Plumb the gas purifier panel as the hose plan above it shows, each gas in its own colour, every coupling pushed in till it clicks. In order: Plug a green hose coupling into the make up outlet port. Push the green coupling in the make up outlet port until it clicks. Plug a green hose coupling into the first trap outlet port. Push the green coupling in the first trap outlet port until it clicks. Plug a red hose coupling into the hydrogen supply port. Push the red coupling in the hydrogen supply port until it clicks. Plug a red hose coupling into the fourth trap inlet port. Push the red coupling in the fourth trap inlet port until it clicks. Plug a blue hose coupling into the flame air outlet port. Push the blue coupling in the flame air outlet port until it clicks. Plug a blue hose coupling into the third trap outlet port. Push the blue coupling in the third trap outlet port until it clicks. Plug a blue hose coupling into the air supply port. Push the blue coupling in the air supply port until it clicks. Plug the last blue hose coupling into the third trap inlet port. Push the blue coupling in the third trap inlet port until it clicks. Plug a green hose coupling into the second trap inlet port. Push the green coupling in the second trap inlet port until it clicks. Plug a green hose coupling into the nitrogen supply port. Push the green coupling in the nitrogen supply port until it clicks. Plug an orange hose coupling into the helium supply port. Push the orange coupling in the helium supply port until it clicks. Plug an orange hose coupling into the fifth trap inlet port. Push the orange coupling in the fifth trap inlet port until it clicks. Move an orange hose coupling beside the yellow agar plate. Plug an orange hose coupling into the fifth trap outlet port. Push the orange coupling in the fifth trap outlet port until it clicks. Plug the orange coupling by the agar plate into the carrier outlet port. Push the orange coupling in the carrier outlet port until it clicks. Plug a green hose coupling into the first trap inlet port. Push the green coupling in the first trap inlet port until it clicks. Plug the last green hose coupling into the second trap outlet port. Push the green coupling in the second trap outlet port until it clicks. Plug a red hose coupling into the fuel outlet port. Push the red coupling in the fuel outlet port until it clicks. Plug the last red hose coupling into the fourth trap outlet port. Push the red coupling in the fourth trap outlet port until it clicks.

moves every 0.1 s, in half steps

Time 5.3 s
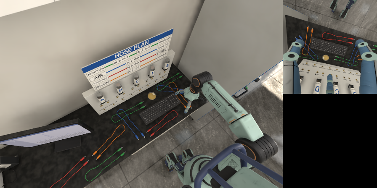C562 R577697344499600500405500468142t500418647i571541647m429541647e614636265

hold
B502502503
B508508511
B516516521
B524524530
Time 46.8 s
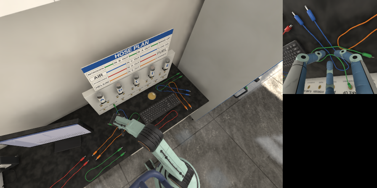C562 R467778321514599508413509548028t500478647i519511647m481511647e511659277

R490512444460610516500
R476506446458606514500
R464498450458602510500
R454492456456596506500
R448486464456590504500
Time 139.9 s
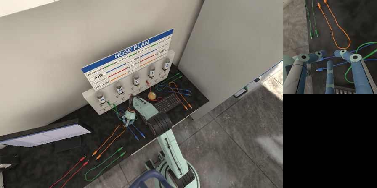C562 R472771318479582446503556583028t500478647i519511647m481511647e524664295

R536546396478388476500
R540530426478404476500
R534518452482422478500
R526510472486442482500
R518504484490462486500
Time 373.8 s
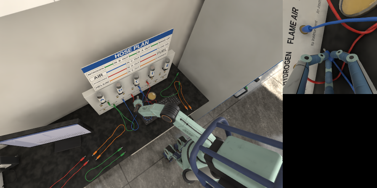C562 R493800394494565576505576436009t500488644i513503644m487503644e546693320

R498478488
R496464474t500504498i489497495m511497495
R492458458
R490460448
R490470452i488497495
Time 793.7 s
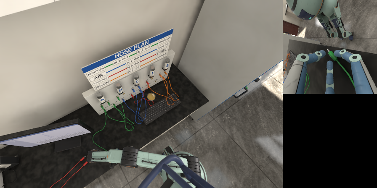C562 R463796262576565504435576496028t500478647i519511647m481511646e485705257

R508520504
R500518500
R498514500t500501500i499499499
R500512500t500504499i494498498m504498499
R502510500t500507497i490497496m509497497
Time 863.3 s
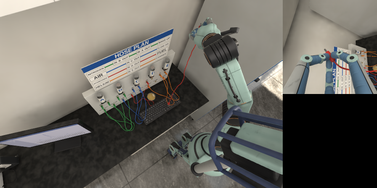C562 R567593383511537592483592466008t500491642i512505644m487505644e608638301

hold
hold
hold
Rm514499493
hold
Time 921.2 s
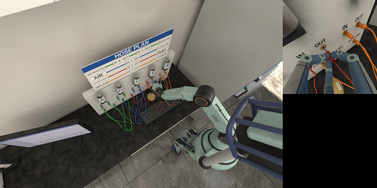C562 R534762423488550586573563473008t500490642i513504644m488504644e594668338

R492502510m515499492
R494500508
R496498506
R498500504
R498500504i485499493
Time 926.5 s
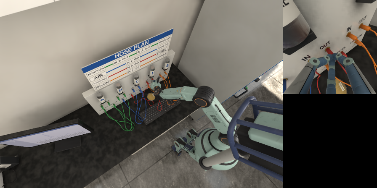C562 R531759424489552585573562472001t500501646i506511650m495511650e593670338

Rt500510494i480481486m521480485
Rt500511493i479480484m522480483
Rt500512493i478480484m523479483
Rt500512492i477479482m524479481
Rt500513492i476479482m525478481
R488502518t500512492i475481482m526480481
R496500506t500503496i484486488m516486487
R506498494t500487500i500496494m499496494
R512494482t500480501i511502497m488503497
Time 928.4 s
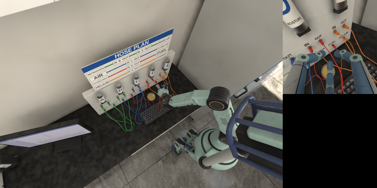C562 R544751403487550586573563474028t500478646i519511646m481511646e604653326

hold
hold
hold
hold
hold
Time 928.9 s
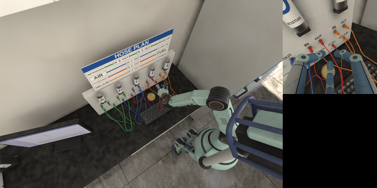C562 R544751403487550585573563474028t500478646i519511646m481511646e604653326

hold
hold
hold
hold
hold
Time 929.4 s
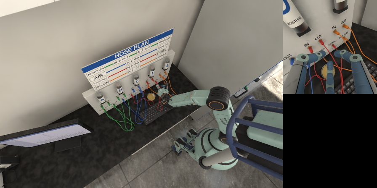C562 R544751403487550585573563474028t500478646i519511646m481511646e604653326

done
